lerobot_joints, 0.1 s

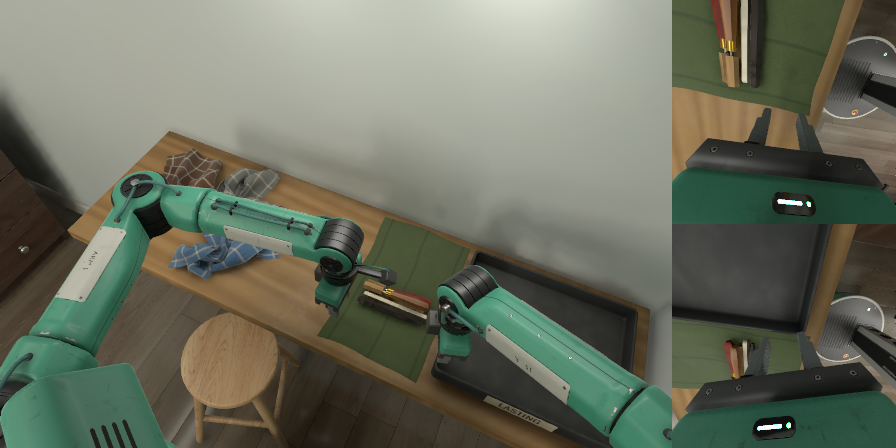R joints 120 45 -125 114 -76 71 -48, 527 -227 84, 1 -1 -100, -95 -32 0, 40. L joints 89 19 -86 102 89 -93 -7, 525 -6 75, 0 -1 -100, -100 0 0, 38. Torso joints 574. Base. Camera 133 -191 927, 53 26 -80, 44 -90 0
{"right_j1.pos": 120.4, "right_j2.pos": 44.7, "right_j3.pos": -124.9, "right_j4.pos": 114.3, "right_j5.pos": -75.8, "right_j6.pos": 70.6, "right_j7.pos": -48.1, "right_grip.pos": 36, "left_j1.pos": 88.5, "left_j2.pos": 18.9, "left_j3.pos": -86.5, "left_j4.pos": 102.0, "left_j5.pos": 88.9, "left_j6.pos": -92.8, "left_j7.pos": -6.8, "left_grip.pos": 34, "t1.pos": 573.7, "forward.pos": 0.0, "left.pos": 0.0, "turn_left.pos": 0.0}

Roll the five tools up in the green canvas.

{"right_j1.pos": 120.1, "right_j2.pos": 43.0, "right_j3.pos": -125.8, "right_j4.pos": 117.7, "right_j5.pos": -77.1, "right_j6.pos": 68.2, "right_j7.pos": -35.3, "right_grip.pos": 36, "left_j1.pos": 87.8, "left_j2.pos": 20.0, "left_j3.pos": -86.9, "left_j4.pos": 105.8, "left_j5.pos": 88.5, "left_j6.pos": -92.5, "left_j7.pos": -4.0, "left_grip.pos": 34, "t1.pos": 574.4, "forward.pos": 0.0, "left.pos": 0.0, "turn_left.pos": 0.0}
